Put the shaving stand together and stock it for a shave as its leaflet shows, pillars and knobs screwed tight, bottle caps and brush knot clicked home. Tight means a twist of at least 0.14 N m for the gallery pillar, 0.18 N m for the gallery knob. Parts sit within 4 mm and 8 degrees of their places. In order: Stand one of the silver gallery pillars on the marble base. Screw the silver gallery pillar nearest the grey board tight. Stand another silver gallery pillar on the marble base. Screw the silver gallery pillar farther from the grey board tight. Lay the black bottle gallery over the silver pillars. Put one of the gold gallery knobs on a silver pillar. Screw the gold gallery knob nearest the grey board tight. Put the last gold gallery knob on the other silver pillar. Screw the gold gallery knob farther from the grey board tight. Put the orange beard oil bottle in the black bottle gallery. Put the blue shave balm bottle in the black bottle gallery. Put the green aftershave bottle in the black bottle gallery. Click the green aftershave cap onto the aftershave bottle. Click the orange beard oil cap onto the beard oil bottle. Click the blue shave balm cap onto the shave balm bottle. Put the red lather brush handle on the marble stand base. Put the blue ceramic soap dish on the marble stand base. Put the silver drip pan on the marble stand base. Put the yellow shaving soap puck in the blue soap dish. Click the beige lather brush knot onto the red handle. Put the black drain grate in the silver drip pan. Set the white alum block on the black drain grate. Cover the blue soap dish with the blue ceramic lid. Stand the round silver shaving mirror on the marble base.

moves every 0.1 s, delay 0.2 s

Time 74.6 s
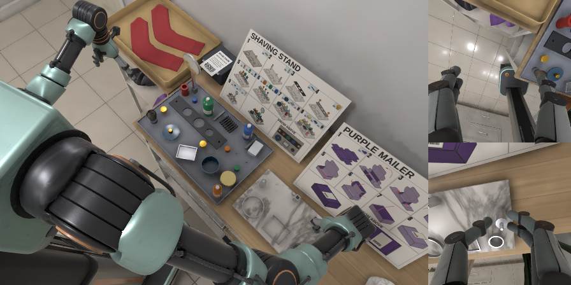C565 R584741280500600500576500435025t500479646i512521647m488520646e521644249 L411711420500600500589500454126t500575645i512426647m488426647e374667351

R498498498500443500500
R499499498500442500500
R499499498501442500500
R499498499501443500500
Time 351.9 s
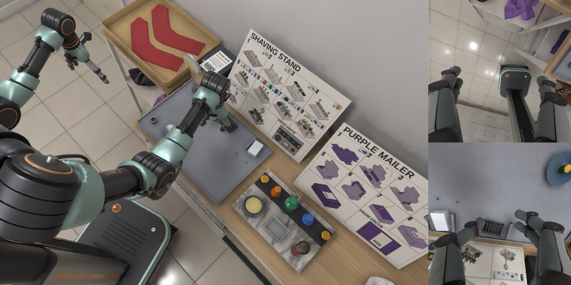C565 R499734376498600501415498553051t500465645i512534647m488534646e460671306 L383720423500600500588500453126t500575645i512426647m488426647e346677354

hold
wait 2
R501499498
hold
hold
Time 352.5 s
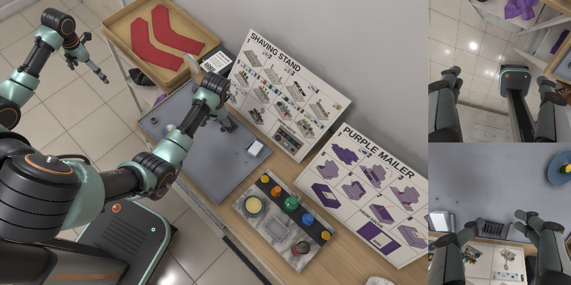C565 R500734376498600501415498553051t500465645i512534647m488534646e460671306 L383720424500600500588500453126t500575645i512426647m488426647e346677354

hold
B502502497
B510509487
B522518474
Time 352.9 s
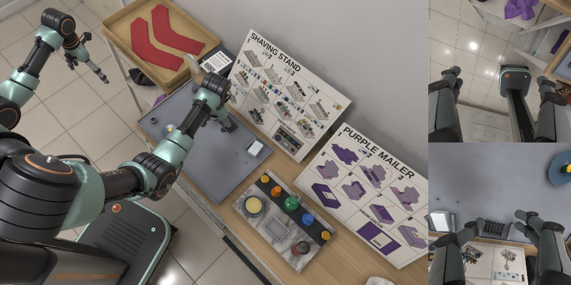C565 R500734375498600501416498554051t500465645i512534647m488534646e460671306 L383720424500600500588500453126t500575645i512426647m488426647e346677355

B533526462
B542532453
B547535447
B550538443
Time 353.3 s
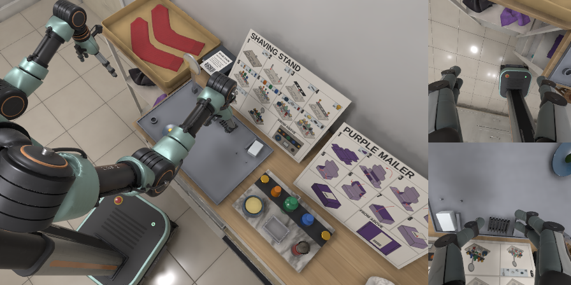C565 R505734378498600501421498562051t500465645i512534647m488534646e459671313 L394720437500600500583500444126t500575645i512426647m488426647e350677373

B546535446
B542532450
B534526459
B524519471
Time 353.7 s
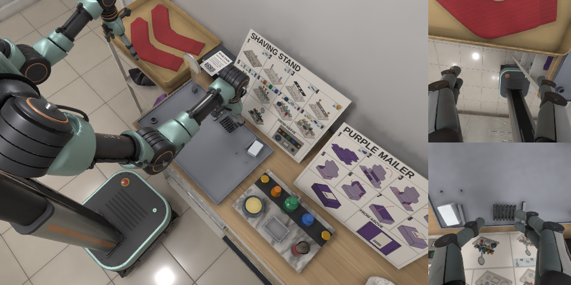C565 R515734382499600501432498574051t500465645i512534647m488534646e459671324 L415721459500600500573500432126t500575645i512426647m488426647e361677401

B512510485
hold
hold
hold
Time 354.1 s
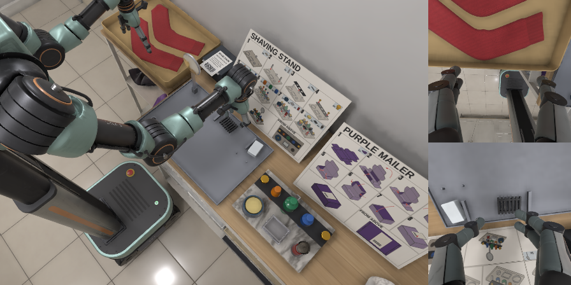C565 R518734382498600501437498577051t500465645i512534647m488534646e459672328 L423721465500600500569500428126t500575645i512426647m488426647e365677409

hold
hold
hold
hold
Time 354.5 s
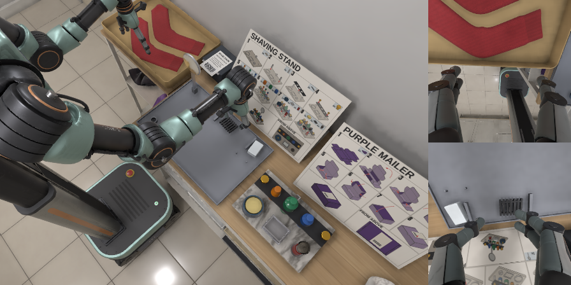C565 R518734381499600501436498577051t500465645i512534647m488534646e459671328 L422720463500600500569500428126t500575645i512426647m488426647e366677409

hold
hold
hold
R492504508
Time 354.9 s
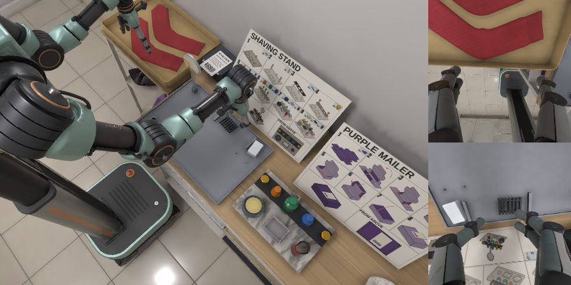C565 R518734382499600501436498577051t500465645i512534647m488534646e459671328 L422720464500600500569500428126t500575645i512426647m488426647e365677410

R485510515
R484515515
R488516510
R494510504
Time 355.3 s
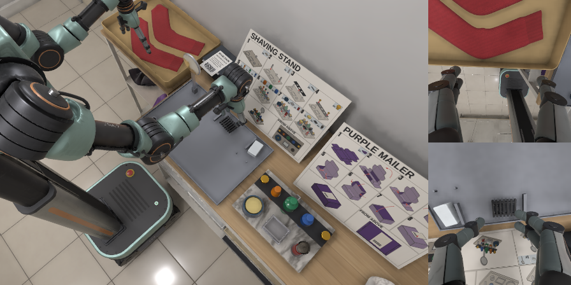C565 R514738386498600501436498577051t500465645i512534647m488534646e456671331 L422721464500600500569500428126t500575645i512426647m488426647e366677410

hold
R500500499
hold
hold
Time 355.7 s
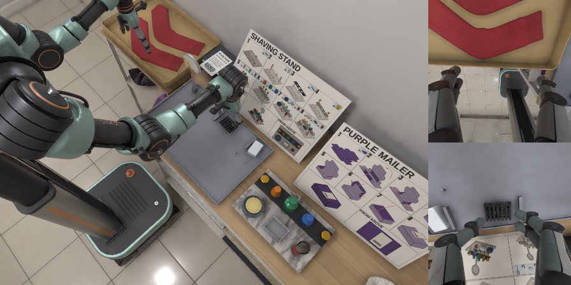C565 R513741387499600501436498577051t500465645i512534647m488534646e456671332 L422720464500600500569500428126t500575645i512426647m488426647e365677410

hold
hold
hold
hold
hold
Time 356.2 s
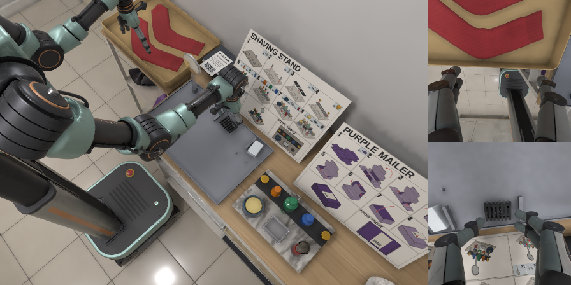C565 R513741387499600501436498577051t500465645i512534647m488534646e456671332 L422720464500600500569500428126t500575645i512426647m488426647e365677410

R500507499501501500500
R500515500
R500519500
R500517500
R500513500
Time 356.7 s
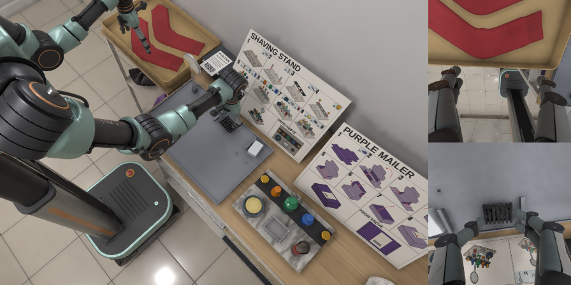C565 R513746388498600502437497578051t500465645i512534647m488534646e457671333 L422720464500600500569500428126t500575645i512426647m488426647e366677410

R499508500
hold
hold
R499501499
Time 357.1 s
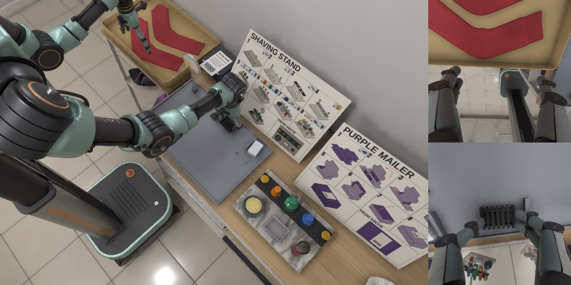C565 R513750388499600502437498578051t500465645i512534647m488534646e458670334 L422720464500600500569500428126t500575645i512426647m488426647e366677410

hold
Rt500504501i500496500m500496501
Ri500495500
Rt500504500i500495500m500495500
Rt500505500i500495500m500494500
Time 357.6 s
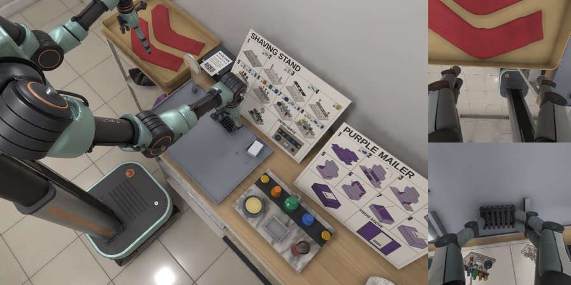C565 R513750388499600502437498578048t500467646i512532647m488532647e458670334 L422720464500600500569500428126t500575645i512426647m488426647e366677410

Rt500505500i500495500m500494500
Rt500505500i500495500m500494500
Rt500505500i500499500m500499500
Rt500506499i500495499m500495499
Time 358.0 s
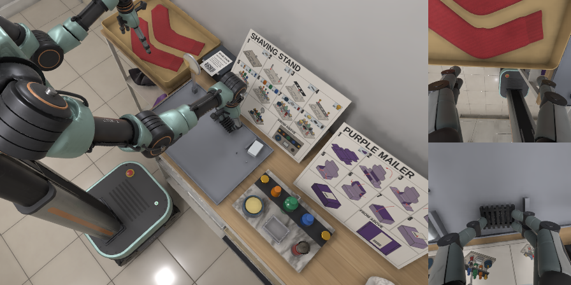C565 R513750388499600502437498578042t500469646i512528647m488528647e458670334 L422720464500600500569500428126t500575645i512426647m488426647e366677410

Rt500516495i500487496m500487496
Rt500526490i500480493m500479493
R498502499500500500500t500528489i500477492m500477492
Ri500478493
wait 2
R499499498
R498495498
R498488496
R496481490
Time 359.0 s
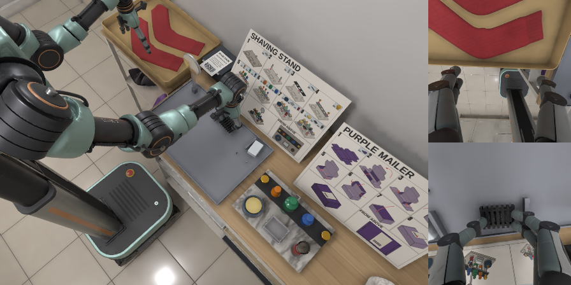C565 R513750388499600502437498578042t500469645i512528647m488528647e457670334 L422721464500600500569500428126t500575645i512426647m488426647e366677410

R492479474
R489481457500499500500
R490483444
R493486437500499500500
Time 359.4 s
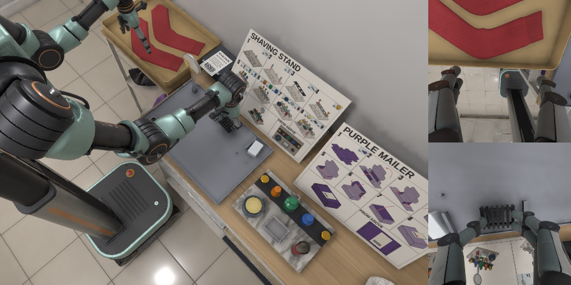C565 R511743381499600502437498578042t500469645i512528647m488528647e452676323 L422721464500600500569500428126t500575645i512426647m488426647e365677410

R497489435500499501500
R502490434500498501500
R508491435
R512493435500498500500
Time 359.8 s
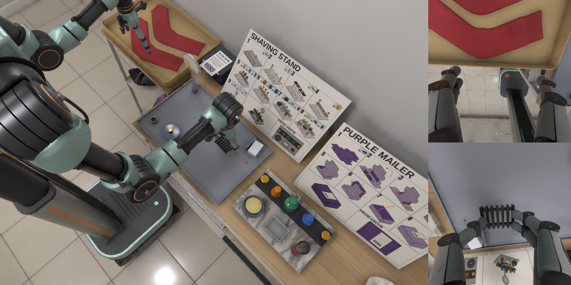C565 R509737355499600502436498577042t500469645i512528647m488528647e451677296 L422720463500600500569500428126t500575645i512426647m488426647e366677410

R518493436
R522494440500498500500
R527495441
R531496443499498500500
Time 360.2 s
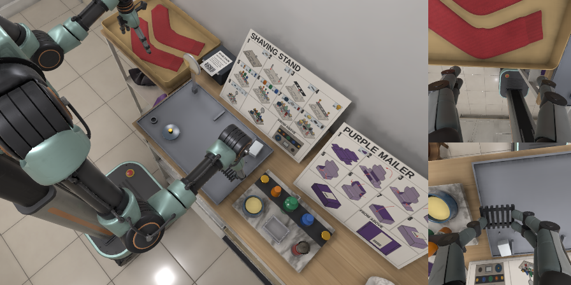C565 R515734328499600502434498575042t500469645i512528647m488528647e460664269 L422720463500600500569500428126t500575645i512426647m488426647e366677410

R536496447
R541497449500499500500
R544499453500499500500
R544501459
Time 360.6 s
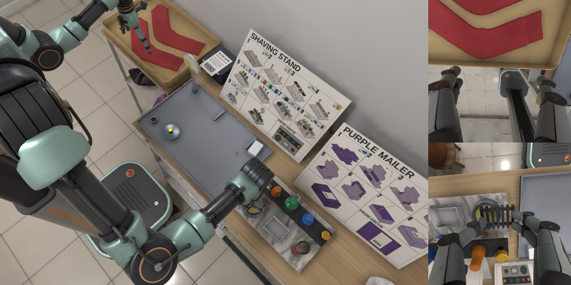C565 R530733304499600502432498573042t500469645i512528647m488528647e470650259 L422720463500600500569500428126t500575645i512426647m488426647e366677410

R538504469500499499500
R527506480
R513504491
R503501498
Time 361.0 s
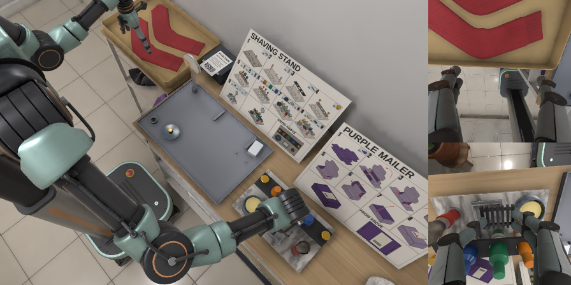C565 R548735288498600503431497572042t500469645i512528647m488528647e477650266 L423720463500600500569500428126t500575645i512426647m488426647e366677410

hold
hold
hold
hold
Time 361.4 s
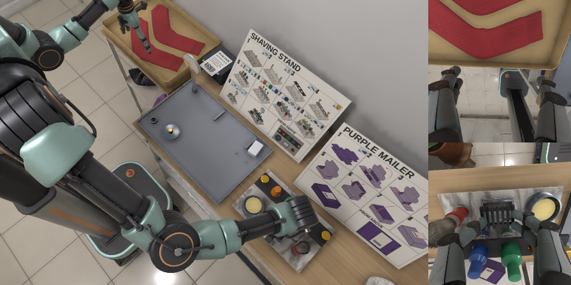C565 R550736287499600502431498572042t500469645i512528647m488528647e477650267 L422720463500600500569500428126t500575645i512426647m488426647e365677410

R498498501
R498498502
hold
hold
hold
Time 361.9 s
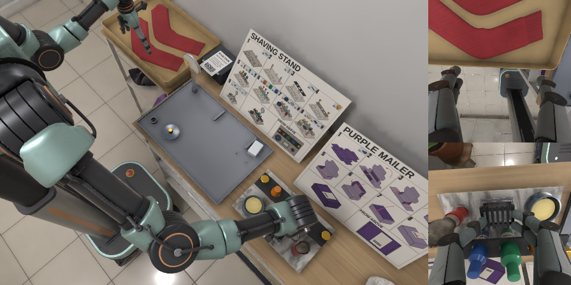C565 R550736287499600502431498572042t500469645i512528647m488528647e477650267 L423720463500600500569500428126t500575645i512426647m488426647e366677410

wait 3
R499508501
R500516501499499499500
R500515501
R500509501499500499500
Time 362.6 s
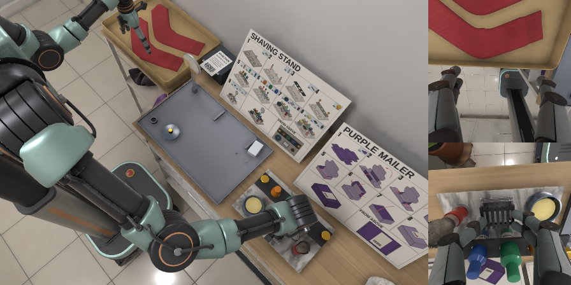C565 R550738288499600502431498572042t500469645i512528647m488528647e477652270 L422720463500600500569500428126t500575645i512426647m488426647e366677410

R499506500
R498505499500500499500
R499505500
R499505500
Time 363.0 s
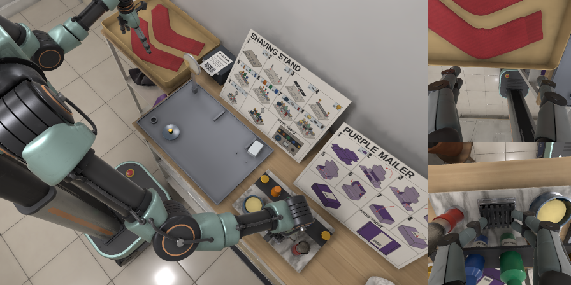C565 R550743288500600501431499572042t500469645i512528647m488528647e478654273 L423720464500600500569500428126t500575645i512426647m488426647e366677410

hold
R498500500
hold
hold
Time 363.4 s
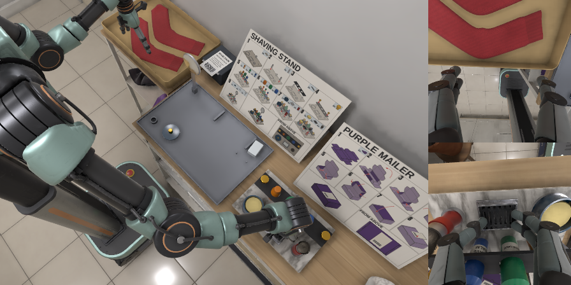C565 R550745288500600501430499572042t500469645i512528647m488528647e478655275 L422720463500600500569500428126t500575645i512426647m488426647e366677410

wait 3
R499498500
hold
hold
Rt500526491i500480494m500480494
Rt500515496i500489497m500489497
Rt500502499i500500499m500500499
Rt500498500i500504500m500504500
Rt500497500i500504500m500504500
